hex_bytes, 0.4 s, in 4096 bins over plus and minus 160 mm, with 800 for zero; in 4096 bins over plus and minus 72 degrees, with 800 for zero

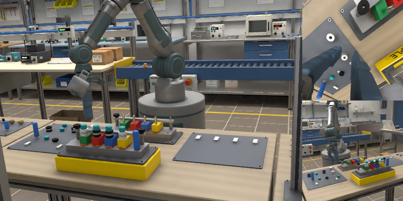R -278 407 1389, 5 99 -14, 27 -15 -95, 31. Base. Camera 496, -2 25 97, 100 6 0

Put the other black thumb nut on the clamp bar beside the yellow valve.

5857D988A807890443A6A800800800
